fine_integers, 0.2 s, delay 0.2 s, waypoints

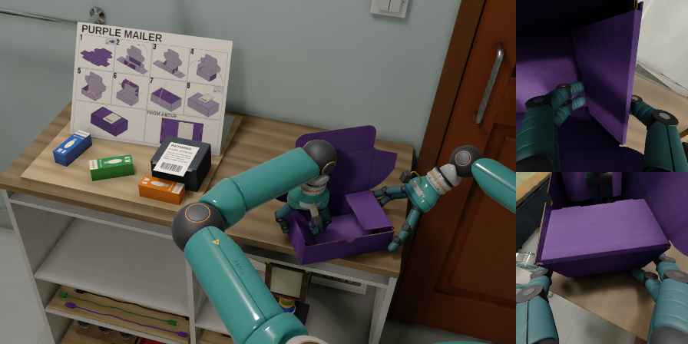R 627 4 31, -13 71 -69, 98 18 -1, 126, tips 0 -80 143, 12 78 145, -12 52 146. L 603 195 30, 13 7 -99, -14 99 5, 48, tips 0 32 145, 12 -32 147, -12 -33 146. Base. Camera -350 329 995, 76 -2 -64, 0 -100 4
62660,427,3099,-15685,-18714,-6600,12610,0,-8020,14269,1151,7785,14497,-1151,5197,14641,60298,19512,2963,-1991,29953,870,4750,0,3209,14540,1152,-3244,14686,-1151,-3258,14645,0,0,0

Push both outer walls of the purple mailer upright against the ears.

63061,27,3099,-15685,-18714,-6600,12213,0,-7520,14469,1151,6985,14797,-1151,5823,14618,60698,18912,3763,-1943,29805,789,4708,0,3009,14440,1152,-3544,14686,-1152,-3449,14646,-20,-46,-1
